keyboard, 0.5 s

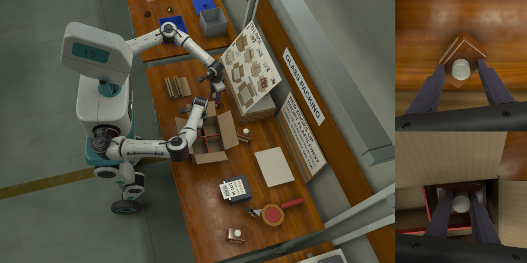R 63 1532 840, -4 100 1, 8 -1 100, 29. L 173 1540 1069, 8 100 4, -42 0 91, 56. Base. Camera 2454, 4 88 47, 100 -5 0

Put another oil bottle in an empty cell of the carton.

R> z10 L> x56
